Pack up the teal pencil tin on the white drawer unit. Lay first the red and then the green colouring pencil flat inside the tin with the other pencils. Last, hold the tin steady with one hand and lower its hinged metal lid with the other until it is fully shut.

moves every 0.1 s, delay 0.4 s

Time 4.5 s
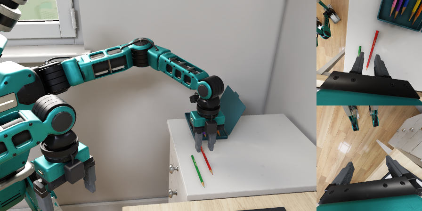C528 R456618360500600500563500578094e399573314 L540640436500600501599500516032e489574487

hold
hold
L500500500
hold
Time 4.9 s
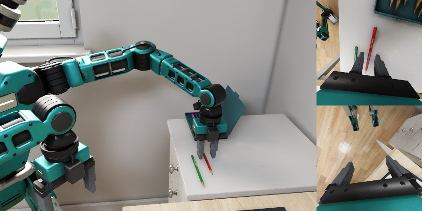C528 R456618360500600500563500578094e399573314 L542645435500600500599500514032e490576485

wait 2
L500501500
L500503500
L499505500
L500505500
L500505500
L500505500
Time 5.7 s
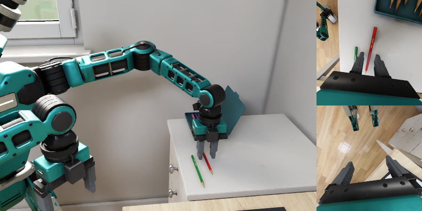C528 R456618360500600500563500578094e399573314 L542646435500600500599500514032e490576486

L500505500
L500504500
L500500500
hold
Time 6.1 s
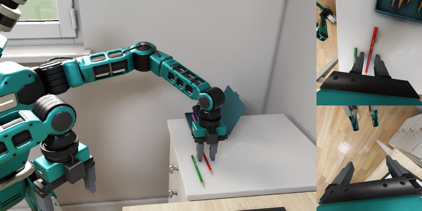C528 R456618360500600500563500578094e399573314 L541648435500600500599500514032e490577486

hold
hold
hold
hold
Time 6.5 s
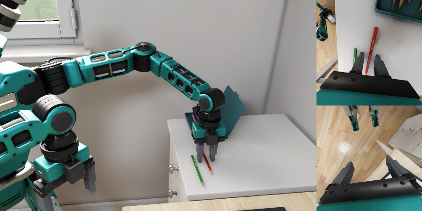C528 R456618360500600500563500578094e399573314 L542648435500600500599500513032e490577485

hold
hold
L500499500500500500468
hold
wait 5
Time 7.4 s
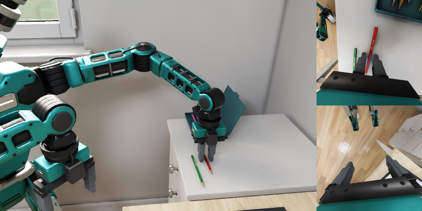C528 R456618360500600500563500578094e399573314 L541648435500600500599500514018e490577486

hold
L500490500
L500480502
L499474509500500498500
L498475519501501496500
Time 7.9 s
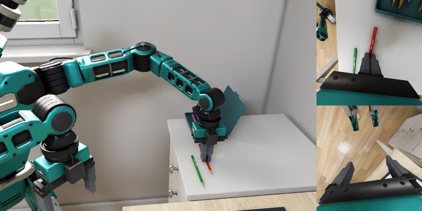C528 R456618360500600500563500578094e399573314 L541648435500600500599500514007e490577486

L496483533501500494500
L495493545501500491500
L495499550501500490500
L495500550502500490500
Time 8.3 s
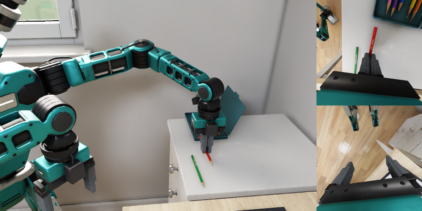C528 R456618360500600500563500578094e399573314 L541639438503600500599497513007e488576488

L495500550502500490500
L495501549502500490500
L496502544501500491500
L496503538501500492500e471524519
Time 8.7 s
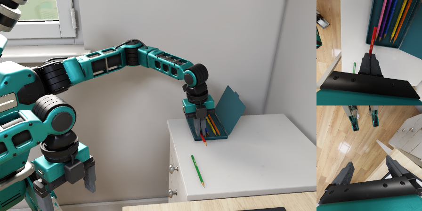C528 R456618360500600500563500578094e399573314 L539636458516599501598483513007e478580506

L498507527501500494500e480520511
L500511517501500496500
L501510508
L501507503
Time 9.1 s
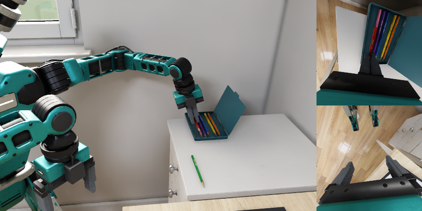C528 R456618360500600500563500578094e399573314 L537636478531595503594469513007e463592520

L501504501
hold
hold
hold
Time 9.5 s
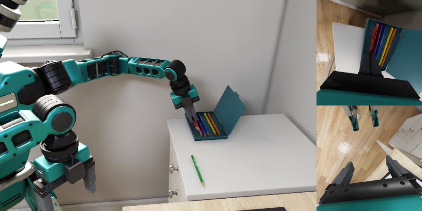C528 R456618360500600500563500578094e399573314 L536641485536593505593464512007e456598524

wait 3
L502506500
L503512500
L503512499
L502508500500499500500
L502505500
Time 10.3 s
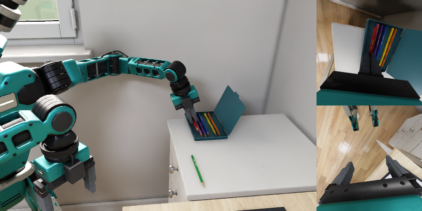C528 R456618360500600500563500578094e399573314 L537641485536593505593464512007e456598524

L501503500500500500510
L501501500500500500506
L501500500
hold
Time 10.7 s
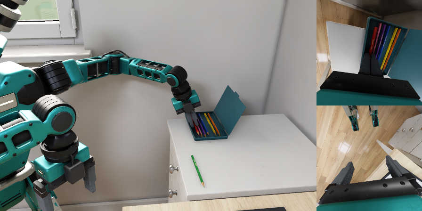C528 R456618360500600500563500578094e399573314 L538646485535593505593464513007e457597524

hold
hold
hold
hold
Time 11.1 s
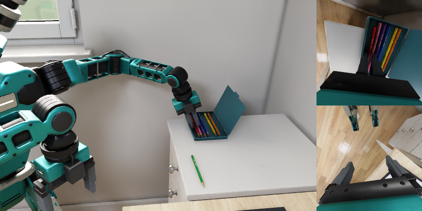C528 R456618360500600500563500578094e399573314 L538646485535593505593464513013e458596523

L498490500
L496481497500500500503
L495478487500500502500
L494482475500500504516
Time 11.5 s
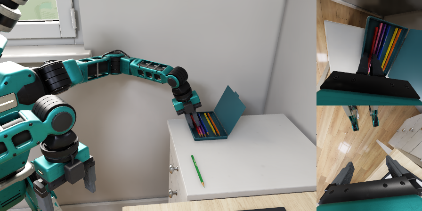C528 R456618360500600500563500578094e399573314 L538646485535593505593464513013e458596523

L495490461499500506500
L496499452499500508500
L497503448499500509500
L497503448499500509500
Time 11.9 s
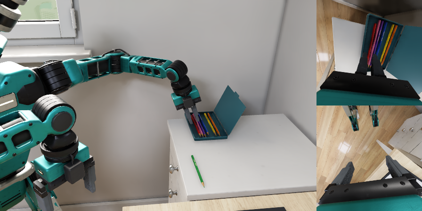C528 R456618360500600500563500578094e399573314 L537639481534594505593466513020e459596523

L497502448498500509500e530474464
L497502448498500509500e527475462
L498501448498499508500e526480457
L497503449499500508500e522485457
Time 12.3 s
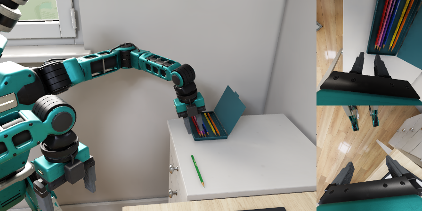C528 R456618360500600500563500578094e399573314 L535638460522597503597477513032e471586514

L497503454499500507500e517489460
L497504461499500506500
L499509473499500504500
L500514485499500503500
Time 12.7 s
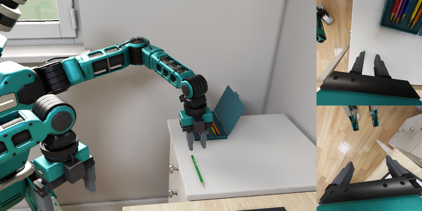C528 R456618360500600500563500578094e399573314 L534639436509600502599491514032e484576497

L500512494
L499507498
L500503500
hold
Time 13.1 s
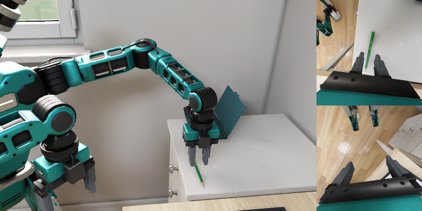C528 R456618360500600500563500578094e399573314 L533642422501600501599499515032e491573481

hold
hold
hold
hold
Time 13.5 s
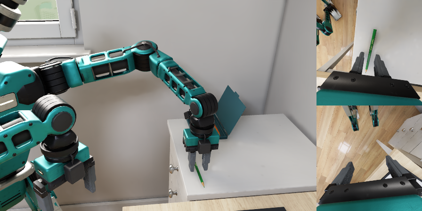C528 R456618360500600500563500578094e399573314 L533645421500600500599500514032e492574479

hold
L500504500
L500508500
L500508500
L500505500
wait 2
L500500500500500500468
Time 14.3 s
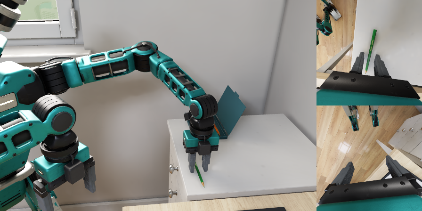C528 R456618360500600500563500578094e399573314 L533647421500600500599500514032e492575479

hold
hold
hold
hold
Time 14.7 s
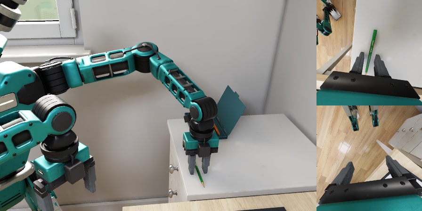C528 R456618360500600500563500578094e399573314 L533648421500600500599500514032e492576479

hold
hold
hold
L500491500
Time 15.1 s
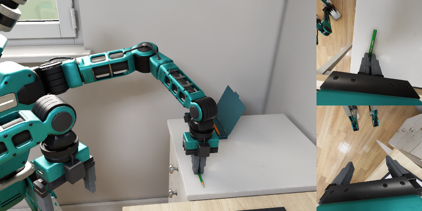C528 R456618360500600500563500578094e399573314 L533648421500600500599500514007e492576479

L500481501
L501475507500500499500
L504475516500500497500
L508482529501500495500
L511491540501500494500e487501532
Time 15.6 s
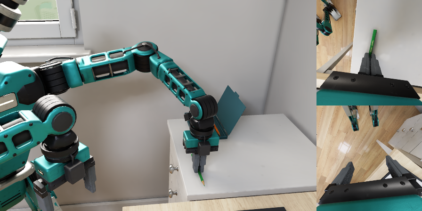C528 R456618360500600500563500578094e399573314 L533645421500600500599500514007e492575479

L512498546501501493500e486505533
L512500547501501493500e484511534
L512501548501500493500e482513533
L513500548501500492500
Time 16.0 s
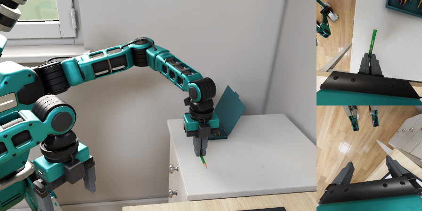C528 R456618360500600500563500578094e399573314 L536636430506600501599494515008e489573486

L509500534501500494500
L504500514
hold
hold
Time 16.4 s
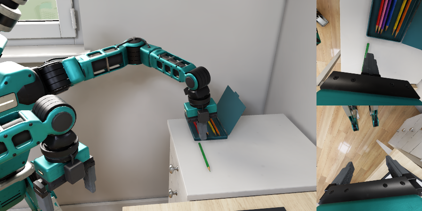C528 R456618360500600500563500578094e399573314 L541636452517599501598483514000e481577501

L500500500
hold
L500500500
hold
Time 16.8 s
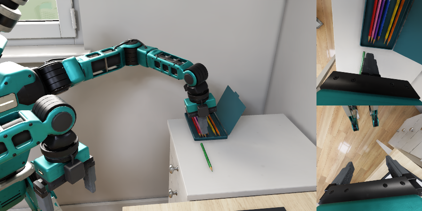C528 R456618360500600500563500578094e399573314 L543636458520598502597479513000e477580507

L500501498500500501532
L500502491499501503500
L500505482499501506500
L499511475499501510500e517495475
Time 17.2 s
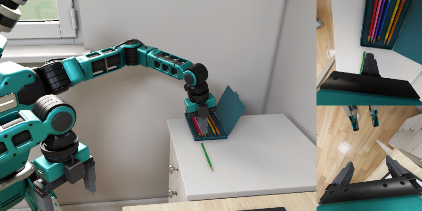C528 R456618360500600500563500578094e399573314 L543636458520598502597479513000e478580507

L499516473500502511500e518498471
L499516477500502509500e514497474
L500513483499501506500
L500508490499500504500
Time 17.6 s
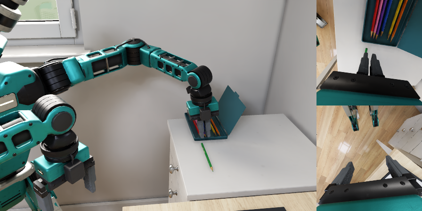C528 R456618360500600500563500578094e399573314 L543638452514599501598486513015e480579503

L499505495
hold
hold
L501500500
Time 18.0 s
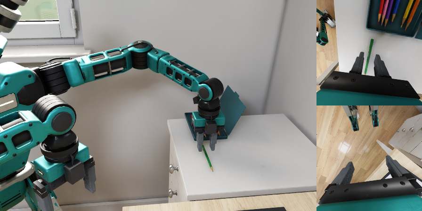C528 R456618360500600500563500578094e399573314 L542644443501600500599499511032e487578492

hold
hold
hold
hold
L500503495
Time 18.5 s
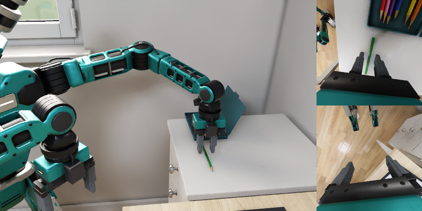C528 R456618360500600500563500578094e399573314 L542645443500600500599500511032e488578490

L500506490
L501506490
L501505492
L501504494
hold
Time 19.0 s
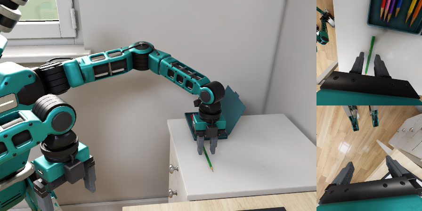C528 R456618360500600500563500578094e399573314 L543646441500600500599500511032e488578490

L500501499
L500500499500500500468
hold
hold
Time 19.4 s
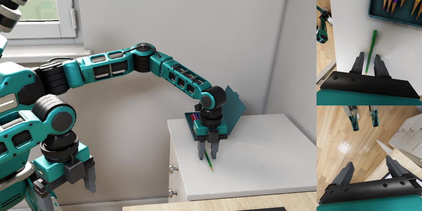C528 R456618360500600500563500578094e399573314 L543648438500600500599500511032e489578486

hold
hold
hold
hold
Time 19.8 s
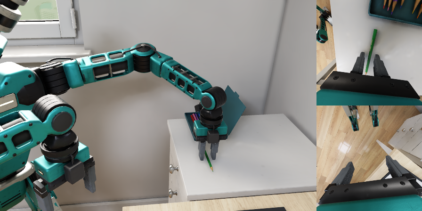C528 R456618360500600500563500578094e399573314 L543648438500600500599500511024e490578486

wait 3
L500491500
L500481502
L501474509500500498500
L503473518500500496500
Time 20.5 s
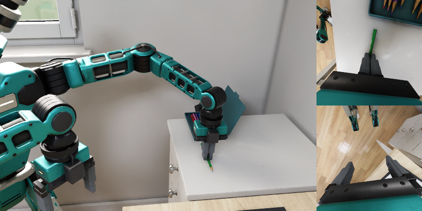C528 R456618360500600500563500578094e399573314 L543648438500600500599500511007e490578486

L505482533501500493500
L506493545501500491500
L507499550501500490500
L507500550501500489500
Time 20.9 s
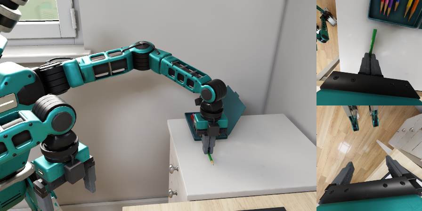C528 R456618360500600500563500578094e399573314 L543641439502600500599498511007e488577489

L507500550502499489500
L507500550502499490500
L507501544501500491500
L506503537501500492500
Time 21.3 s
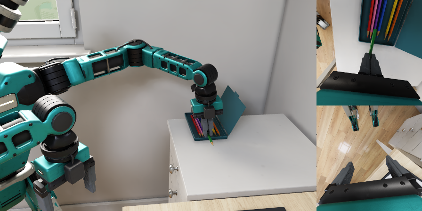C528 R456618360500600500563500578094e399573314 L546636457514599501598486511007e480580503

L505508527501499494500
L504511516
L503510508500500498500
L501507503500500499500
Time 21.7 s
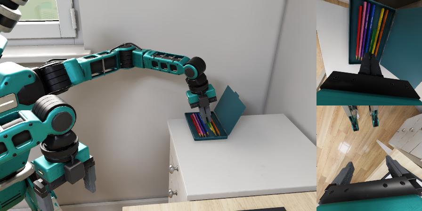C528 R456618360500600500563500578094e399573314 L548636479530595503595470511007e469587515

hold
hold
hold
hold
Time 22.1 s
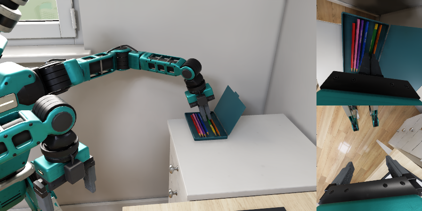C528 R456618360500600500563500578094e399573314 L550640487535593504593464511007e465590519

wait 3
L502506500
L504512500
L503512500
L502509499
L501505500
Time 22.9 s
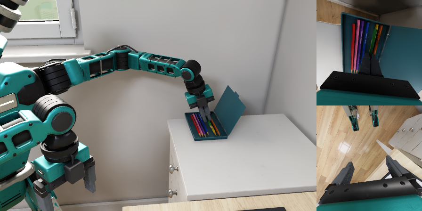C528 R456618360500600500563500578094e399573314 L550641487535593504593464511007e465590519

L501503500500500500510
L501501500500500500506
L501500500
hold
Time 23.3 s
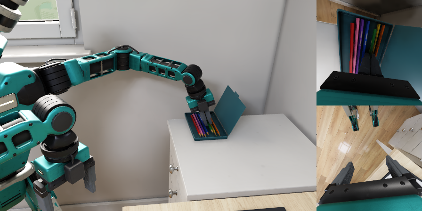C528 R456618360500600500563500578094e399573314 L551645487535593504593464511007e466590518

hold
hold
hold
L498490500
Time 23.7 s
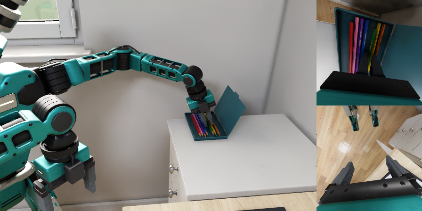C528 R456618360500600500563500578094e399573314 L552646487535593504593464511013e467589518

L495481500
L488479499500500504500
L481483498499500509500
L476492497498500513500
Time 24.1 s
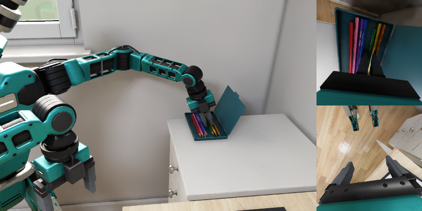C528 R456618360500600500563500578094e399573314 L552646487535593504593464511013e467589518

L474500496498500516500
L475504497499500516500
L478505498499500514500
L483507498499500511500
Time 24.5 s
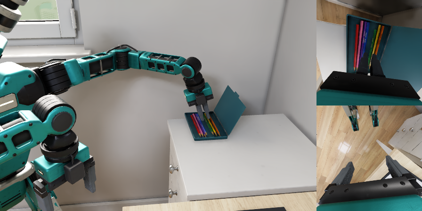C528 R456618360500600500563500578094e399573314 L547638487529596504595470512013e465590519

L489510498499500508500
L494509499
L498506500
L499503500
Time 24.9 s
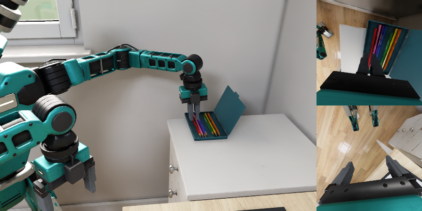C528 R456618360500600500563500578094e399573314 L536639485507600501599493512013e466589518

hold
hold
hold
hold
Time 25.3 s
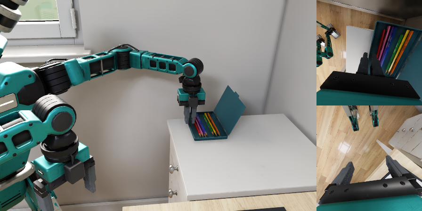C528 R456618360500600500563500578094e399573314 L533642485500600500599500512013e467589518

hold
hold
L500505500
L500510500
L500509501
L500506500
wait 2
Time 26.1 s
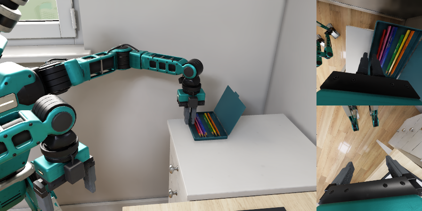C528 R456618360500600500563500578094e399573314 L532643485500600500599500512013e466589518

L501499500500500500487
hold
hold
hold
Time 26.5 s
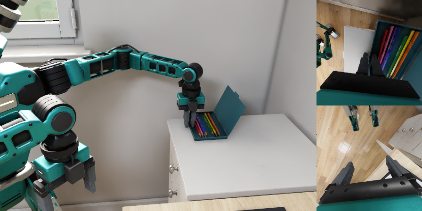C528 R456618360500600500563500578094e399573314 L532646485500600500599500512013e466589518

hold
hold
R505502503500497498460 L499500494
R510503506499494496460 L497500487
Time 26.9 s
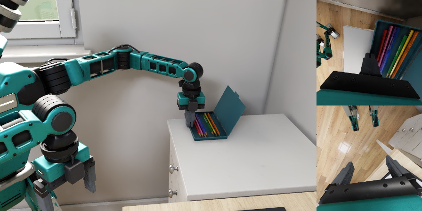C528 R456618360500600500563500578094e399573314 L533646485500600500599500512003e467589518

R514505508499492494460 L495500479500502500500
R517506510499489493460 L494500474
R521508512499487491460 L492500467500502500500
R523509515499486490460 L491500461500503501500
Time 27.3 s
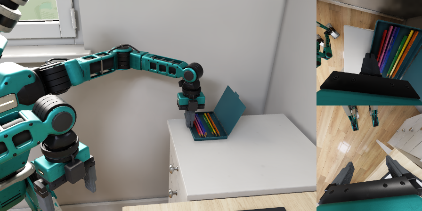C528 R456618360501600500561499579094e399573315 L532646484500600500599500512002e467589518

R524509515499485490467 L490500456500503501500
R524508515499485490500 L488501452500503500500
R524507515499485490500 L488500450500504500500
R524508515499485489500 L488500451500504500500e519490475
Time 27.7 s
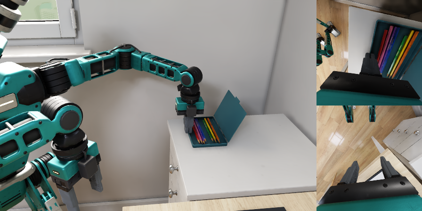C528 R464621365512599499547495588059e402575317 L530646472500600500600500510002e470587515

R524508515498485489500 L489500452500503500500e519489473
R524508516498485490500 L489500454500503500500e518490471
R524508516499485490500 L491501460500503500500
R523508516499485489500 L492500466
